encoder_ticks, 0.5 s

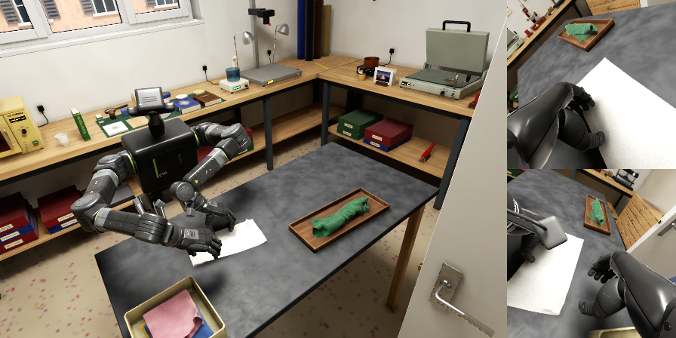R joints 106 27 -84 53 123 -77 -38, 628 -119 98, -17 13 -98, 38 92 6, 48, tips 15 16 124, 21 78 125, 4 78 125, -13 79 121, -28 80 109. L joints 118 0 -108 85 87 -105 148, 516 5 22, 8 0 -100, -38 -92 -3, 51, tips 15 -14 124, 21 -80 125, 4 -80 125, -13 -80 121, -27 -82 109. Torso joints 178. Base. Camera 1292 -344 823, -70 47 -54, 59 80 -8
3256,2361,1098,2654,3451,1173,1612,48,15,16,124,21,78,125,4,78,125,-13,79,121,-28,80,109,3393,2045,821,3015,3034,849,3736,51,15,-14,124,21,-80,125,4,-80,125,-13,-80,121,-27,-82,109,178,0,0,2048

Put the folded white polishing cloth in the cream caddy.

3256,2361,1098,2654,3451,1173,1612,47,15,16,124,21,78,125,4,78,125,-13,78,121,-28,80,109,3387,2044,818,3017,3030,853,3741,50,15,-14,124,21,-80,125,4,-80,125,-13,-80,121,-27,-82,109,178,0,0,2048
